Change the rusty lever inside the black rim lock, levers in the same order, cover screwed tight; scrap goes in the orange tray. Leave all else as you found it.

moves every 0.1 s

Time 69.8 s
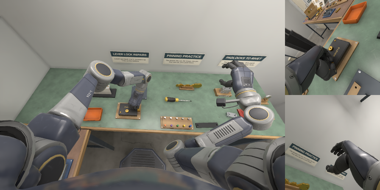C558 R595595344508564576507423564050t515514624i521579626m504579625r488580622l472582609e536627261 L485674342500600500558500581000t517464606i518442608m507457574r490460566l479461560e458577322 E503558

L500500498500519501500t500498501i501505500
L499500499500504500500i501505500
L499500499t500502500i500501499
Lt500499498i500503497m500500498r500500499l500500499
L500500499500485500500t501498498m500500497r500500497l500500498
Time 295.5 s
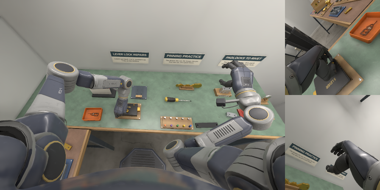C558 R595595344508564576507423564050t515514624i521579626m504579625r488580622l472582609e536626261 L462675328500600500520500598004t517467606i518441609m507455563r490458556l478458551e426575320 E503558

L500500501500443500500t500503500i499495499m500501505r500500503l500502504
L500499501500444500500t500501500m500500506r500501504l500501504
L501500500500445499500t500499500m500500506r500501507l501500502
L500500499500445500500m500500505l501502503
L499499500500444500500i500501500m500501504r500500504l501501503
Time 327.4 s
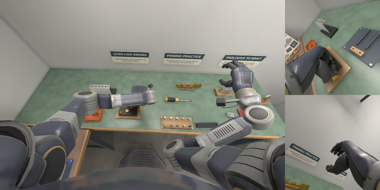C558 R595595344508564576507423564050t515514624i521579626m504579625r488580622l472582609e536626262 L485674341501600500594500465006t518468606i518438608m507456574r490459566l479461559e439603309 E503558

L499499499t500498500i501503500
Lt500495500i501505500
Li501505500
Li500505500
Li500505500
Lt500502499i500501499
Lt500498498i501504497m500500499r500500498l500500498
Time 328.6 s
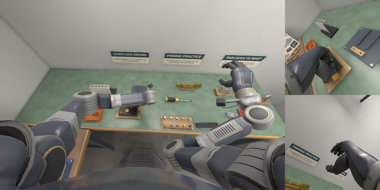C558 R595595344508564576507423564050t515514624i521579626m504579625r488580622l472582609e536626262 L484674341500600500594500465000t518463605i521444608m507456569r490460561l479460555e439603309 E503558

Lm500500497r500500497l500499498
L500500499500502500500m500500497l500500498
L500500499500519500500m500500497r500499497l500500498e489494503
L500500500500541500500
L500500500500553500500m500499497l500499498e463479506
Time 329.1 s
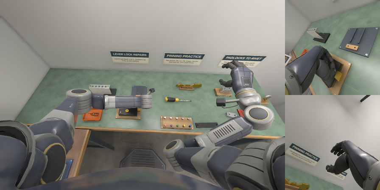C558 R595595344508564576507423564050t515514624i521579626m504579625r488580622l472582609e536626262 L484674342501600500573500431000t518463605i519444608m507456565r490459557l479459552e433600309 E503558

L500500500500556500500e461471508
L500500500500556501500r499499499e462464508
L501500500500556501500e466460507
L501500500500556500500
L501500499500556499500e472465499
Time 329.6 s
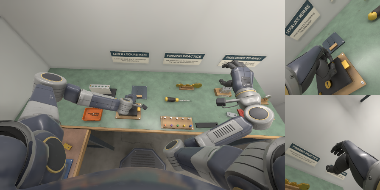C558 R595594344508564576507423564050t515514624i521579626m504579625r488580622l472582609e536626262 L484674343500600500475500403000t518464605i519445608m507455563r490458556l478459551e414581313 E503558

L501501499500556500500
L502501499500556500500
L502500499500555499500
L502500498500555499500
L502500498500556500500e524489513
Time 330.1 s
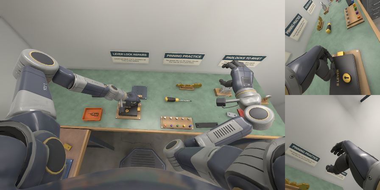C558 R595595344508564576507423564050t515514624i521579626m504579625r488580622l472582609e536626261 L485674343500600501404501473000t518463605i519445608m507455563r490458556l478459551e414562318 E503558

L503500498500556500500e520508508
L503500498500556500500e514527502
L502500498500556500500e518538500
L500501498500555501500e534532505
L500501497500555501500
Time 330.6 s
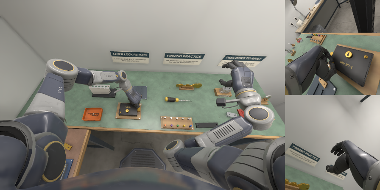C558 R595595344508564576507423564050t515514624i521579626m504579625r488580622l472582609e537627261 L486674342501600501429500571000t518464605i519445608m507455562r490458556l478459551e426573321 E503558

L500501497500556501500
L500501498500556501500e555514503
L499501498500555500500
L499501498500555500500t501494497i502508494r500499500
L499501498500556500500t501497499i501504498e537502496
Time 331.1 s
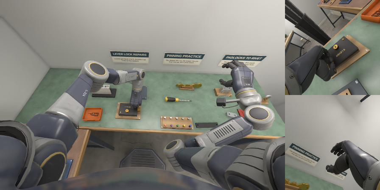C558 R595594344508564576507423564050t515514624i521579626m504579625r488580622l472582609e536627262 L485674342500600500527500596000t518464605i519445608m507455562r490458556l478459551e453577323 E503558

L499501498500553500500t500501500i500499500r500501500
L499501499500518500500t500502500i499498500r500501500e506505497
L500501499501474500500t500504500i499497500
L500500500500450500500t500505500i499496500
L500499501500444500500t500502501i499495500m500501502r500500501l500501501
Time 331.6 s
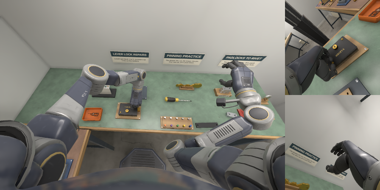C558 R595595344508564576507423564050t515514624i521579626m504579625r488580622l472582609e536627261 L485674342500600500510500600005t518468605i518441608m507455563r490458556l478459551e452580322 E503558

L499500500500443499500m500501506r500502503l501502503
L500499499500444499500r500501506l501502505
L500498499500444499500m500500506
L499499499500444500500m499500506r500500503
L499499500500444500500t500501500r500500502l500500502
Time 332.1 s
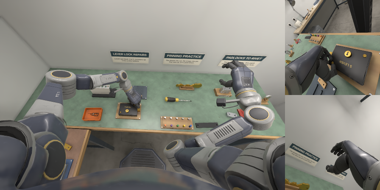C558 R595594344508564576507423564050t515514624i521579626m504579625r488580622l472582609e537627261 L485675342499600500418499557006t518468606i518437608m506456572r490460562l479461556e423582317 E503558

L499499500501445499500r500500502
L499499499501447499500m500500502r500500502l500500502
L500499498500450500500m500500501r500500502e479475496
L500499498500459499500i500501499r500500502l501500502
L500499500500474499500
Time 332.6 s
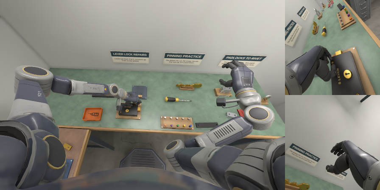C558 R595594344508564576507423564050t515514624i521579626m504579625r488580622l472582609e537627261 L485674342500600500404500473006t518468606i518438608m506457574r490460566l479461559e408572312 E503558

L501499500500484500500
L501500499501488500500
L501500499501488500500
L500499499500488500500
L500498499500488500500e512490507
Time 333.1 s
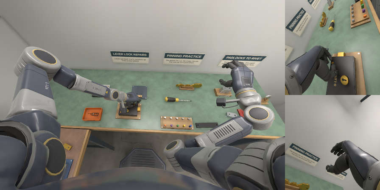C558 R595594344508564576507423564050t515514624i521579626m504579625r488580622l472582609e537627261 L485674342501600500413500451006t518468606i518438608m506457574r490460566l479461560e417561319 E503558

Re499499503 L500499499500488500500
L499500499500488500500e502500501
L500500499500482500500e503503501
L500500499500467500500e503512500
L500500498501454500500e492532492
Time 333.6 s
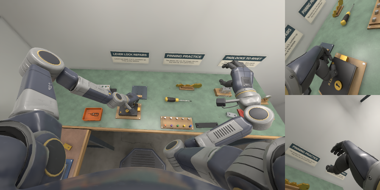C558 R595595344508564576507423564050t515514624i521579626m504579625r488580622l472582609e536626261 L485674343501600501442501419006t518468606i518438608m506457574r490460566l479461560e418562320 E503558

L499500497500448500500e482560478
L498500497499445500500e492569474
L498500498499444500500
L499499499500443500500e531547490
L501499499501443500500
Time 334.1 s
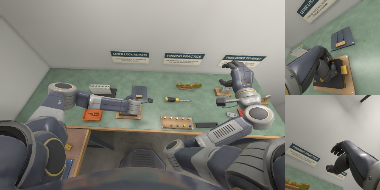C558 R595594344508564576507423564050t515514624i521579626m504579625r488580622l472582609e537627261 L484674342501600500540499408006t518468606i518438608m506457574r490460566l479461560e420592311 E503558

L502500499501443501500t500495500i501505500e543533494
L501501498500443501500
L500500498500449500500i501505500e539516496
L499500498500470500500i500505500
Li499500500
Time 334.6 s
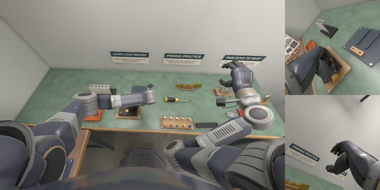C558 R595595344508564576507423564050t515514624i521579626m504579625r488580622l472582609e536627261 L484674341500600500594500465000t518464606i518443609m506457574r490460566l479461560e439604308 E503558

Lt500503500i500501499
Lt500499498i501504497m500500499r500500499l500500499
Lt500495497i501508496m500500497r500500497l500500497
L500499499i501507497m500500497l501500497
L500499499501501500500t501495497i502507496m500500497r500500497
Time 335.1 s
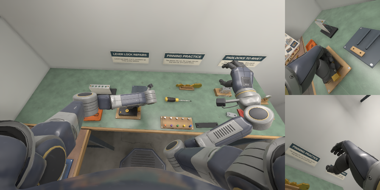C558 R595595344508564576507423564050t515514624i521579626m504579625r488580622l472582609e536627261 L484674341500600500594500465000t517463605i519444608m506456571r490460563l479461557e439604308 E503558

L500499500501519500500t501494497i502508495m500500497r500500497l501499497
L500499501500541500500t501496498i501506496m500500497e471488504
L500499501500553500500m500500497r500500497l500500498
L500500501501556500500t501495498i501508496m500500497r500499497l500500498e459472507
L501500500501557500500t501494497i501508495m500500497l500500498
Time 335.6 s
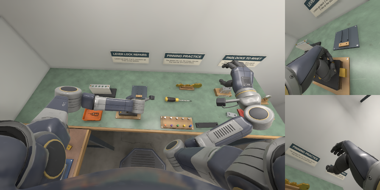C558 R595594344508564576507423564050t515514624i521579626m504579625r488580622l472582609e537627262 L484674342501600501538500407000t517464605i519444608m506456566r490459559l479460553e424596310 E503558

L501500500500556501500m500500497r500499497l500499498e465459508
L501500500500555500500t501493497i502510495e472454509
L501500499499556500500t501492497m500499498r500499498l500499499e475459504
L501500499500556500500
L502500499500556499500
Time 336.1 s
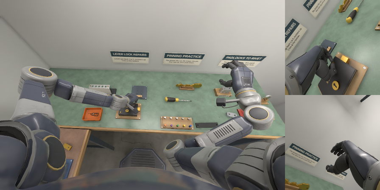C558 R595595344508564576507423564050t515514624i521579626m504579625r488580622l472582609e537627261 L484674343500600501438500422000t517463605i519444608m506455563r490458556l478459551e409574313 E503558

L502500499500555500500r499499499l500499499
L502501499500555500500
L502500498500556500500e526488514
L503500498500556499500e520508508
L503500498500556500500e514526502
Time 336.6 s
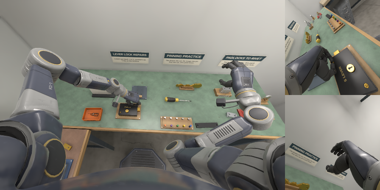C558 R595595344508564576507423564050t515514624i521579626m504579625r488580622l472582609e536626261 L485674342501600501401501516000t517464606i519445608m506455563r490457556l478458551e419562320 E503558

L502500498500556500500e519536501
L500501498500555501500e533531505
L500501498500555501500e546524507
L500501498500555501500
L500501498500555501500
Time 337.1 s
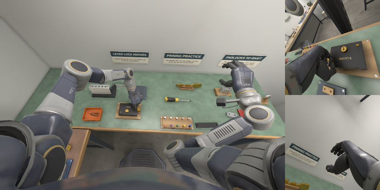C558 R595595344508564576507423564050t515514624i521579626m504579625r488580622l472582609e536627261 L485674342500600501464500593000t517463606i519445609m506455563r490457556l478458551e437576323 E503558

L500501498500556500500e552512499
L499501498500556500500t502494497i502509494
L499501498500555500500t501497499i501504498e536503496
L499501498500553500500t500501500i500499500
L499501499500518500500t500502500i500498500
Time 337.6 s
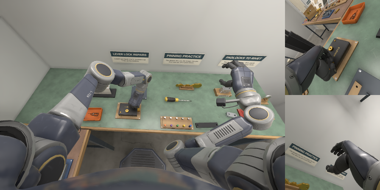C558 R595595344508564576507423564050t515514624i521579626m504579625r488580622l472582609e536627261 L485674341500600500557500582000t517464606i519444608m506455563r490457556l478458551e458577322 E503558

L500501499500474500500t500504500i500496500
L500501500500449499500t500505500i499496500
L500500500500444499500t500503501i499495500m500501504r500501504l500501503
L500499500500444500500t500501501m500502507
L500499499500444500500i500498499m500501508r500502507l501502506
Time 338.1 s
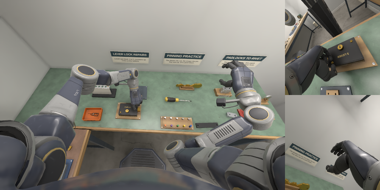C558 R595595344508564576507423564050t515514624i521579626m504579625r488580622l472582609e537627260 L485675342499600500468500595006t517468606i518438608m506457568r490459559l478459553e443580322 E503558

L500499499500444499500m500500506r500501504l501501503
L500499499501444499500m500500502l500500503
L499499500501444500500m500500502r500500502l500500502
L499499500500444499500m500500502
L499499499500446499500r500500502
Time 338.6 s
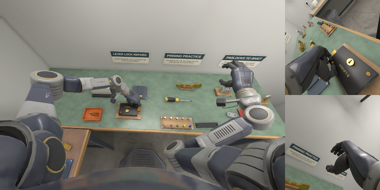C558 R595594344508564576507423564050t515514624i521579626m504579625r488580622l472582609e537627261 L485675343500600500402500518006t517468606i518438608m506457573r490460564l478460558e414579313 E503558

L499499499500449500500m500499501r500500502l501500501
L500499498500458500500
L501499499501470499500
L501499499501478499500l500501501
L501499500501481500500
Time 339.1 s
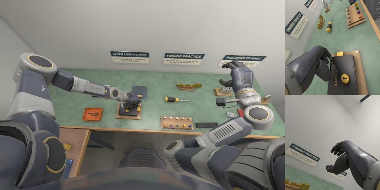C558 R595595344508564576507423564050t515514624i521579626m504579625r488580622l472582609e537627261 L485675342500600500410500456006t517468607i518437608m506456574r490460566l479461559e413565317 E503558

L500499500500482500500e518484511
Re498499504 L500499500500481500500e508496504
L499499499501472500500e505503502
L499499499501460500500e502516499
L499500498500452500500e489540488
